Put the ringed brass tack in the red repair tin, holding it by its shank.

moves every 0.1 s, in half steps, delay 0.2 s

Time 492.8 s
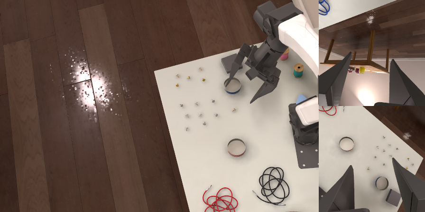C562 R512813416445579474422462550075 L497822240442578524460499408075

hold
R501504502504484500500
R504510505512460497500
R506514508519434499500
R505516513527416502500
R507518512533406506500
R513520510535402505500
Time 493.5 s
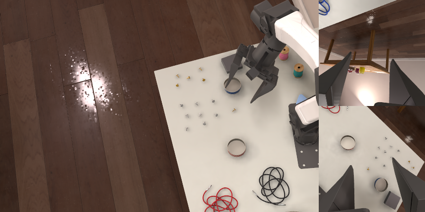C562 R511815416450580467415462536075 L497822240442578524460499408075

R516522508535400505500
R517522510535400505500
R516522513537400506500
R513524516537400506500
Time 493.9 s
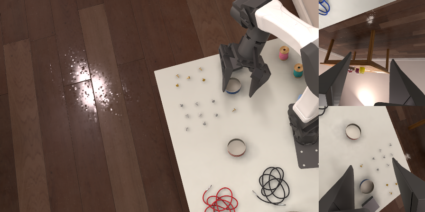C562 R511818418462584460411456492075 L497822240442578524460499408075

R508524520538402508500
R502526525540402507500
R502528527540404507500
R507530523540402507500
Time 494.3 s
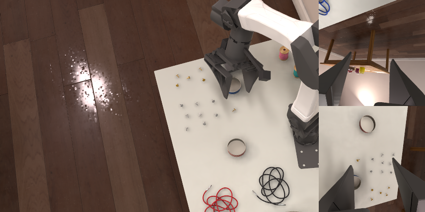C562 R511821418476589461427457447075 L497822240442578524460499408075

R509528522541402509500
R509522522543402510500
R507522523544402512500
R508522525544402512500
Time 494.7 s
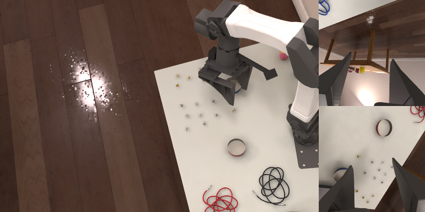C562 R512825418490594467459466415075 L497822240442578524460499408075

R508524525544404512500
R504524526543404510500
R500526526542402509500
R497526525542402509500
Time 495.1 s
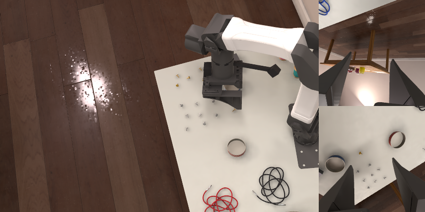C562 R513827418496598478497478402075 L497822240442578524460499408075

R499536529535414505500
R500550532526436500500
R499550535518458497500
R495538530
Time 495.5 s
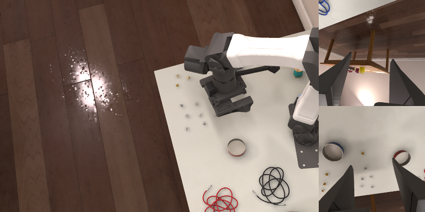C562 R514831419500600493540493408075 L497822240442578524460499408075

R490524523
hold
R494512511504494500485
R494514511505500511500
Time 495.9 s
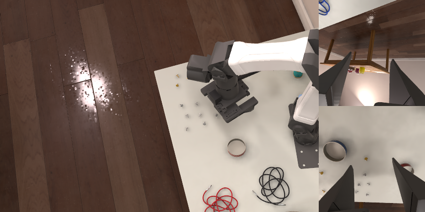C562 R514836422502600499553498415075 L497822240442578524460499408075

R491518515506508530478
R479526513507512544500
R461534512508516551484
R443540504
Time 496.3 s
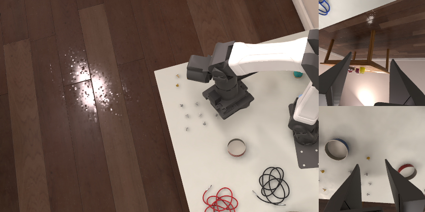C562 R514837423500600500554500416044 L497822240442578524460499408075

R438548497499504520497
R446546494495498504500
R458544491492494492500
R470530491494494492500
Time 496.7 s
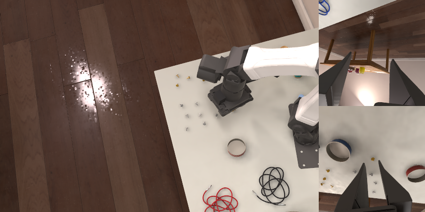C562 R512842424484599504548511413025 L497822240442578524460499408075

R472512494
hold
hold
R472496501
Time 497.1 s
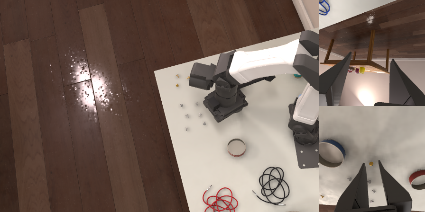C562 R510848422492600500552505415025 L497822240442578524460499408075

R469498498499496503500
R464502496499492498500
R463506494498492494500
R470510495497494493500
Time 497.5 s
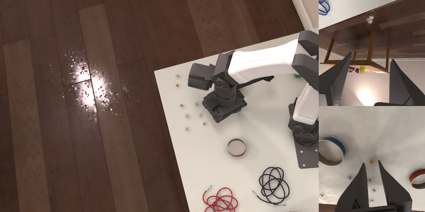C562 R509848422492600500552505415025 L497822240442578524460499408075

R479512496497496493500
R485514495497496493500
R488514496497496493500
R490512496497496493500
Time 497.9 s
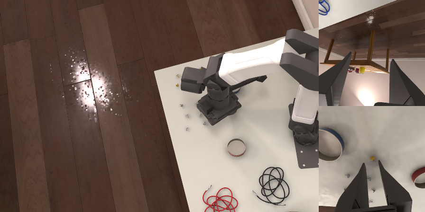C562 R506850421496600499555502416025 L497822240442578524460499408075

hold
hold
R491506499499498498485
R493506499499500498482
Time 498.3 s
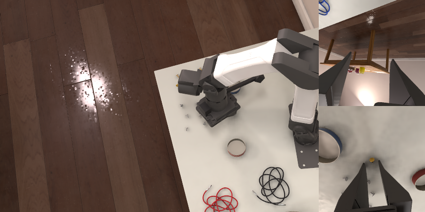C562 R506851421500600498555498417025 L497822240442578524460499408075

R496506500
R501506497497502497500
R509504501496504495500
R514504503494506492500
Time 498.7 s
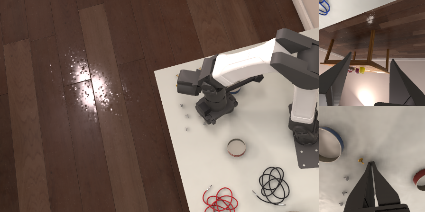C562 R506852421500600499556499417005 L497822240442578524460499408075

R519504503494506492500
R519504505494508490500
R521504504
R522504506497506488500
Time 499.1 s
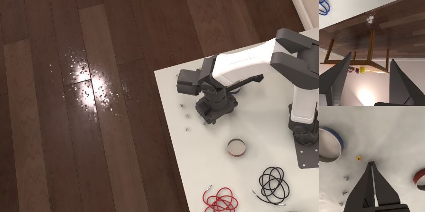C562 R506852422500600498554498416005 L497822240442578524460499408075

hold
hold
R510496503498502501505
R498488501499498513510
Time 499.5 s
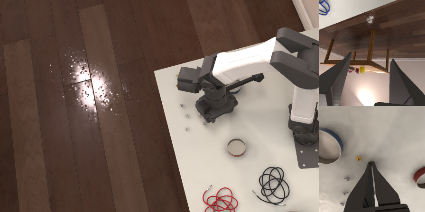C562 R506851422500600496553497415005 L497822240442578524460499408075

R494478507498498527500
R493466514501498540505
R495460519499498550500
R495464526497498551506
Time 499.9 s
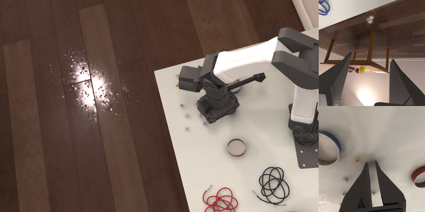C562 R507850422498600495553497415015 L497822240442578524460499408075

R495480530494498544500
R493498531492496534500
R489512522491494519500
R487520512490494506500
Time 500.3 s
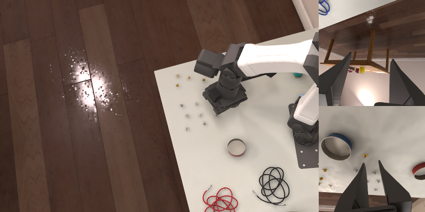C562 R508844426477597496549508413026 L497822240442578524460499408075

R486518503
hold
hold
hold
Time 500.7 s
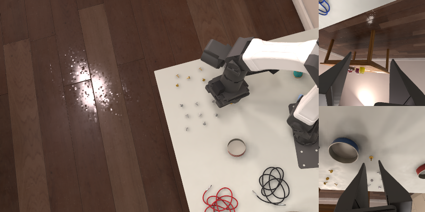C562 R508846429472596492549507413026 L497822240442578524460499408075

R481502506498498501500
R477506507498496496500
R471508508498496494500
R468506511498496494500
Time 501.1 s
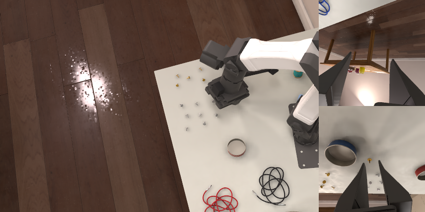C562 R508848428475596490550504413026 L497822240442578524460499408075

R473504509498496496500
R482506508498498496500
R489506505498498496500
R491506504498498496500
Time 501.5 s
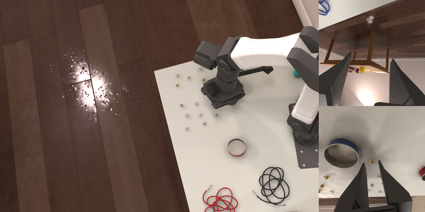C562 R506849429478597488551501414026 L497822240442578524460499408075

hold
hold
hold
R487496505501498502474
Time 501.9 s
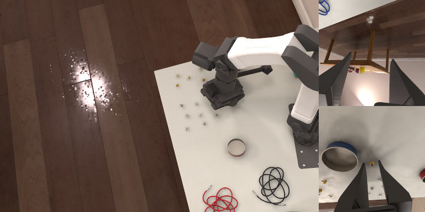C562 R506851429481597486551498414026 L497822240442578524460499408075

hold
hold
hold
hold
hold
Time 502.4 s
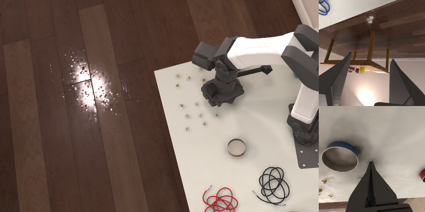C562 R506851429481597486551498414000 L497822240442578524460499408075

R491468499499496507500
R494440492496490512500
R498416473491480519500
R500404448485468526500
R517416420478460524500
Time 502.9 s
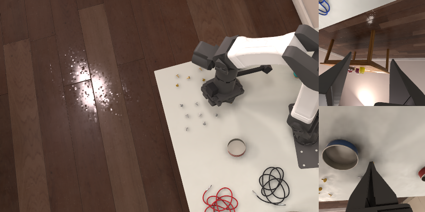C562 R506849429480597486552498414000 L497822240442578524460499408075

R535442395469454519500
R542460377466450516500
R540472365464448517500
R531484366465450521500
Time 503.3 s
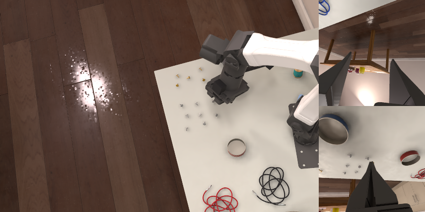C562 R507836421470592477564502424000 L497822240442578524460499408075

R519492373467452524500
R511502381470456527500
R508512388469458526500
R497520413474466515500
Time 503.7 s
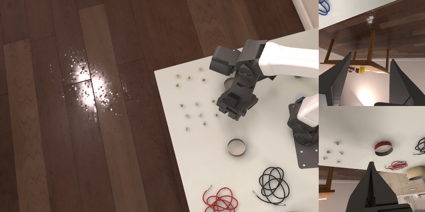C562 R510834402468584456582501442000 L497822240442578524460499408075

R481524447477476503500
R470530474480486489500
R471538488484492476500
R472526494488494481500
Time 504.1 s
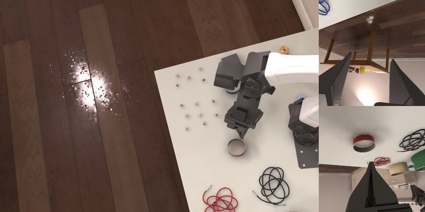C562 R512837392474578444588496453000 L497822240442578524460499408075

hold
hold
hold
R464498496497492499500
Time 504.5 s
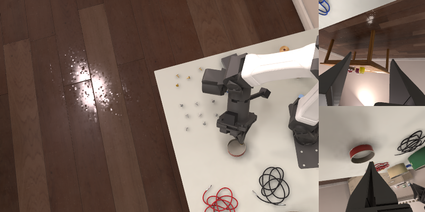C562 R511842392486578439587481455000 L497822240442578524460499408075

R450506495497488488500
R444518491494486481500
R452526489495488478500
R477532490495492476500
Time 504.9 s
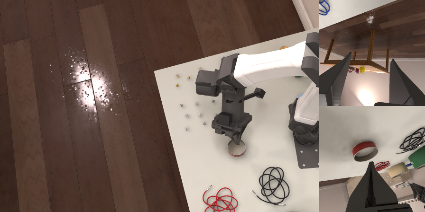C562 R507843391493578437588475459000 L497822240442578524460499408075

R495534493494494474500
R500526496
R501514497497498488500
hold
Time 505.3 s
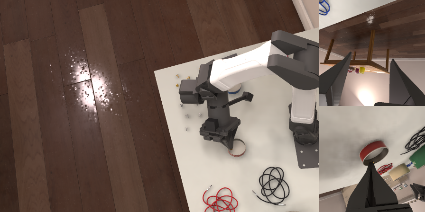C562 R505848390504576435586464463000 L497822240442578524460499408075

hold
R496498500499498498510
hold
hold
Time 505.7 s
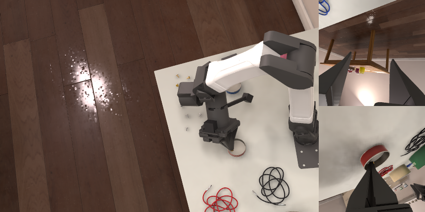C562 R505850390506575435584461463010 L497822240442578524460499408075

hold
R496494500501500502500
R500480506508506508500
R508464514515514515500
R524444522523522523500
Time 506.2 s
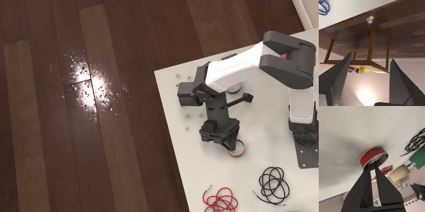C562 R505850390506575435584461463010 L497822240442578524460499408075

R544432527527528524529
R552436537529532523500
R558446546530534520540
R564458550529530518535
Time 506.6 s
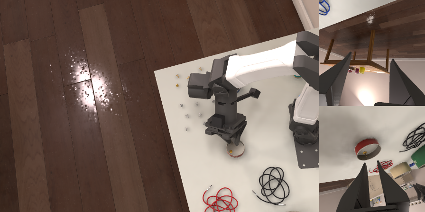C562 R507839393486581443585481452040 L497822240442578524460499408075

R564470550528526516500
R554486536523518508500
R543500521
hold
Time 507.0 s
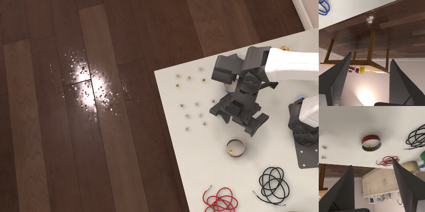C562 R512831400465583457579502439075 L497822240442578524460499408075

hold
hold
R520512502501502491500
hold
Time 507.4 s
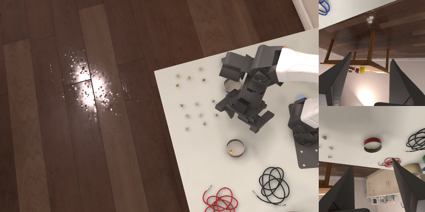C562 R514831401464584460578504438075 L497822240442578524460499408075

hold
hold
hold
hold
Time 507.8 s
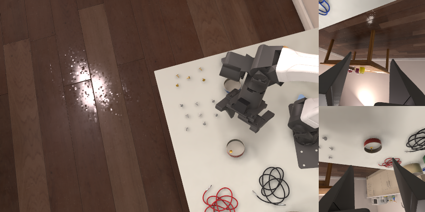C562 R514831401465585460578503438075 L497822240442578524460499408075

hold
hold
